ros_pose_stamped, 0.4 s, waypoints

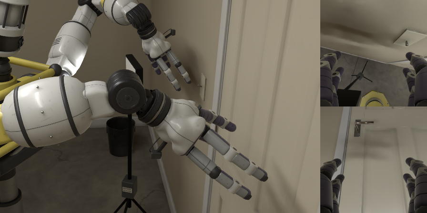R 1027 -158 1324, 69 47 -56, -57 83 0, 202, tips 29 -117 235, 29 117 235, -29 117 235, -29 -117 234. L 486 647 1171, 36 35 -86, 74 -67 4, 202, tips 29 117 235, 29 -117 235, -29 -116 234, -29 117 235. Camera 1241 -1075 1892, -39 82 -43, 90 44 3
right_pose: {position: {x: 1.0268, y: -0.1578, z: 1.3238}, orientation: {x: -0.262, y: 0.843, z: 0.138, w: 0.450}}
right_gripper: {position: 0.2017}
right_thumb: {thumb_x: 0.0295, thumb_y: -0.1168, thumb_z: 0.2346}
right_index: {index_x: 0.0295, index_y: 0.1165, index_z: 0.2346}
right_middle: {middle_x: -0.0295, middle_y: 0.1169, middle_z: 0.2348}
right_ring: {ring_x: -0.0295, ring_y: -0.1168, ring_z: 0.2343}
left_pose: {position: {x: 0.4859, y: 0.6471, z: 1.1708}, orientation: {x: -0.880, y: -0.397, z: -0.244, w: 0.090}}
left_gripper: {position: 0.2017}
left_thumb: {thumb_x: 0.0295, thumb_y: 0.1167, thumb_z: 0.2346}
left_index: {index_x: 0.0295, index_y: -0.1168, index_z: 0.2345}
left_middle: {middle_x: -0.0295, middle_y: -0.1165, middle_z: 0.2345}
left_ring: {ring_x: -0.0295, ring_y: 0.1168, ring_z: 0.2345}

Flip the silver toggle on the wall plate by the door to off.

right_pose: {position: {x: 1.0269, y: -0.1579, z: 1.3237}, orientation: {x: -0.263, y: 0.842, z: 0.139, w: 0.450}}
right_thumb: {thumb_x: 0.0295, thumb_y: -0.1166, thumb_z: 0.2347}
right_index: {index_x: 0.0295, index_y: 0.1163, index_z: 0.2347}
right_middle: {middle_x: -0.0295, middle_y: 0.1166, middle_z: 0.2351}
right_ring: {ring_x: -0.0295, ring_y: -0.1160, ring_z: 0.2340}
left_pose: {position: {x: 0.5012, y: 0.6591, z: 1.1733}, orientation: {x: -0.880, y: -0.397, z: -0.244, w: 0.087}}
left_thumb: {thumb_x: 0.0295, thumb_y: 0.1169, thumb_z: 0.2345}
left_index: {index_x: 0.0295, index_y: -0.1169, index_z: 0.2345}
left_middle: {middle_x: -0.0295, middle_y: -0.1169, middle_z: 0.2352}
left_ring: {ring_x: -0.0295, ring_y: 0.1169, ring_z: 0.2345}
